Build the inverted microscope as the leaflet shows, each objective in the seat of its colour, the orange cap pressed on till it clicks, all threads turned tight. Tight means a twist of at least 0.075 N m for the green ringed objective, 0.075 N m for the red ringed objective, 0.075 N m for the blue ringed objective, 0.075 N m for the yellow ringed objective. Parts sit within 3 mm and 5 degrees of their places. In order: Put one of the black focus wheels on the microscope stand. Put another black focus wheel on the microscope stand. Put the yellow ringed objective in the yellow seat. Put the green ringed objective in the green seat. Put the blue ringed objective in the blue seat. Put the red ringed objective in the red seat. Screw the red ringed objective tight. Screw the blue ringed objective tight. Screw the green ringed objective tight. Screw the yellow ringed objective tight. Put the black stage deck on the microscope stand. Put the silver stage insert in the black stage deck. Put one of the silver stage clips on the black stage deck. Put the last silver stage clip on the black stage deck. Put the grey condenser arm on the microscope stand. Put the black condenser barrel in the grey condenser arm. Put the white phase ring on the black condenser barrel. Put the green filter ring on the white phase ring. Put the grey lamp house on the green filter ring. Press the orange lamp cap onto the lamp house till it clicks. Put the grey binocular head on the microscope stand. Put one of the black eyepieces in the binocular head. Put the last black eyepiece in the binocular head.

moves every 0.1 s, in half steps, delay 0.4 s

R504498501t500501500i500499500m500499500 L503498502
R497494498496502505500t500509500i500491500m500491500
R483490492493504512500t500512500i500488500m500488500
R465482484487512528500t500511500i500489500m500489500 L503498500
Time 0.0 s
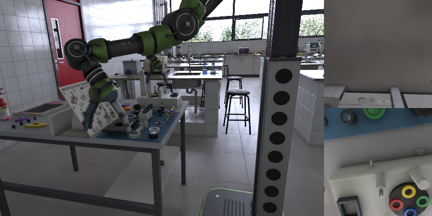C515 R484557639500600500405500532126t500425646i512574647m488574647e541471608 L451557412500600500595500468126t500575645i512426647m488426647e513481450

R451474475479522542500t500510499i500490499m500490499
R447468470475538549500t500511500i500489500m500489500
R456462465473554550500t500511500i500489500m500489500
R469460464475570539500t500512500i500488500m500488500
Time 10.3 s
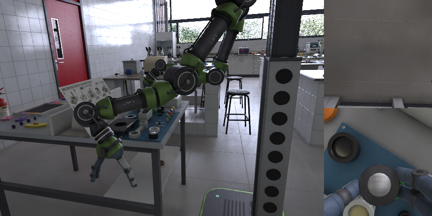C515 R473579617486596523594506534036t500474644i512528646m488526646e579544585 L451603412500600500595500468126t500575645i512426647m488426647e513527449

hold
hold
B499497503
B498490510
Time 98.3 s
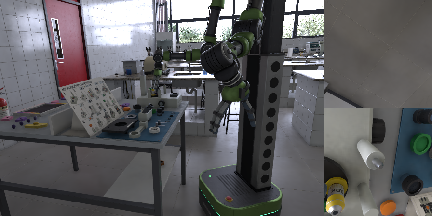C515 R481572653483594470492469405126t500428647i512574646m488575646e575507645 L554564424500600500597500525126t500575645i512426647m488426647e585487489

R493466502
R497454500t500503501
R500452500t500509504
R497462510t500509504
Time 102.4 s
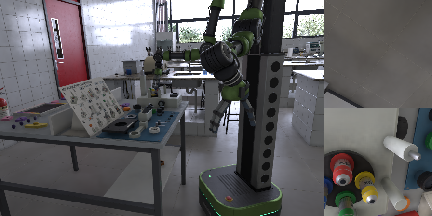C515 R482572663484595472489470405126t500423645i512574646m488575646e573506647 L554563424500600500597500525126t500575645i512426647m488426647e585487489

R492498524t500495498
R500496527t500494497
R506498529t500491496
R513498530t500489495
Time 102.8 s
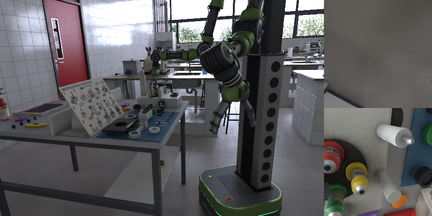C515 R476572663484594471491470405126t500431648i512574646m488575646e569505648 L554564424500600500597500525126t500575645i512426647m488426647e585487489

R521500528t500486494
R532500524t500484494
R539500515t500485494
R542500501t500491496
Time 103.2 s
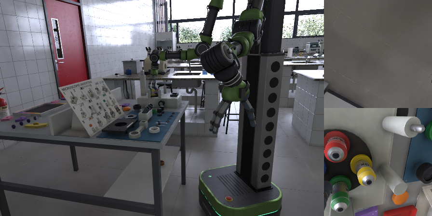C515 R475572665483594470492469405123t500435649i512574646m488575646e568505649 L554564424500600500597500526126t500575645i512426647m488426647e585487489

R529498492t500497499
R519500484t500504502
R513500480t500507503
R505500476t500507503
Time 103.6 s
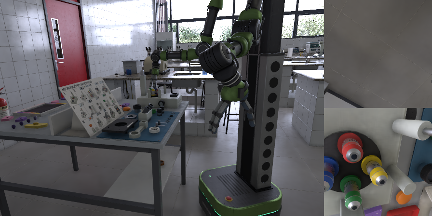C515 R479572669483594471492469405126t500419642i512574646m488575646e572506649 L554563425500600500597500525126t500575645i512426647m488426647e585488489

R499500474t500506503
R491500476t500508504
R484498478t500510504
R475498484t500512505
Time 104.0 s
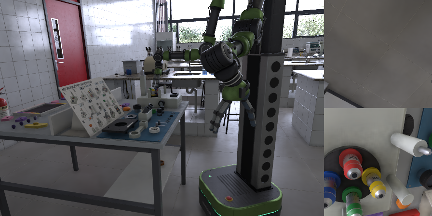C515 R482572666483594471491470405126t500419643i512574646m488575646e574506648 L554564424500600500597500525126t500575645i512426647m488426647e585487489

R467498490t500511505
R462498501t500508504
R466500512
R480500520t500497499
